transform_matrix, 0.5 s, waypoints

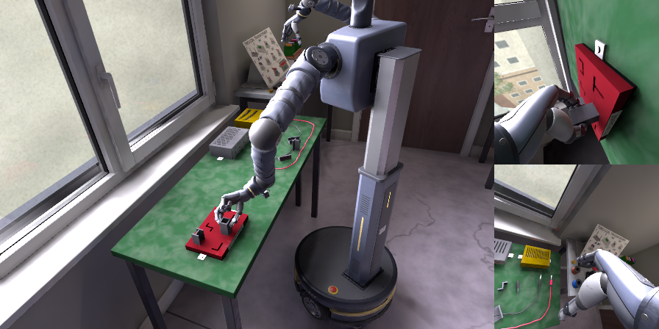R 556 -166 500, 0 0 -100, 100 0 0, 96, tips 15 -12 123, 21 106 124, 4 106 125, -13 107 122, -28 104 102. L 116 621 63, -41 76 -50, -89 -46 2, 27, tips 16 -25 124, 24 -67 125, 6 -67 125, -10 -43 56, -22 -42 51. Base. Camera -670 1060 892, 68 -49 -55, -62 -78 -8
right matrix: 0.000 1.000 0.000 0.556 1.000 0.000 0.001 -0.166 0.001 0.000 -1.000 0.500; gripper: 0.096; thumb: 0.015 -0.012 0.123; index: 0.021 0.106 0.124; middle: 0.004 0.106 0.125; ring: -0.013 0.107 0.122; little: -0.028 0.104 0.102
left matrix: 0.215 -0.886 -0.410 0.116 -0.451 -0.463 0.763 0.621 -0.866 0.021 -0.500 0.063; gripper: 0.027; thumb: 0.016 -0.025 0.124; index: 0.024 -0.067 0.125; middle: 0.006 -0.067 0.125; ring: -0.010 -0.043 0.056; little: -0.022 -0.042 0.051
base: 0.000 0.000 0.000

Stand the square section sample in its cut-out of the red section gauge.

right matrix: 0.000 1.000 0.000 0.556 1.000 0.000 0.000 -0.166 0.000 0.000 -1.000 0.500
left matrix: 0.215 -0.886 -0.410 0.116 -0.452 -0.463 0.762 0.621 -0.865 0.021 -0.501 0.050; gripper: 0.012; thumb: 0.018 -0.049 0.117; index: 0.023 -0.055 0.122; middle: 0.005 -0.056 0.121; ring: -0.011 -0.042 0.056; little: -0.021 -0.041 0.051
